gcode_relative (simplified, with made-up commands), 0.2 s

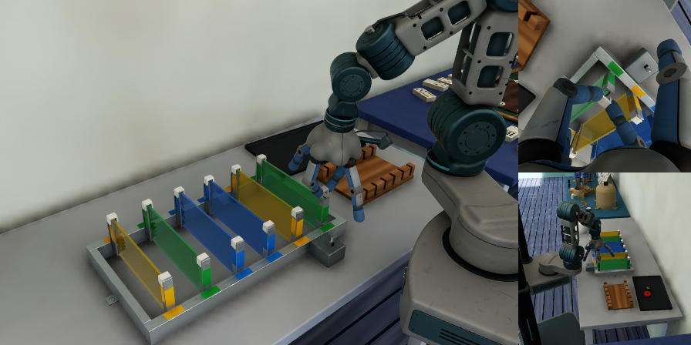R 391 -25 127, 11 -4 -99, 36 93 0, 11, tips 0 -16 154, 101 0 155, 0 14 155, -97 0 156. Base. Camera 101 764 692, 42 -73 -54, -86 -51 2

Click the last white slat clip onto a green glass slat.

G91 G1 X0.5 Y0.3 Z-1.0 A0.0 B0.0 C0.0 S0.0
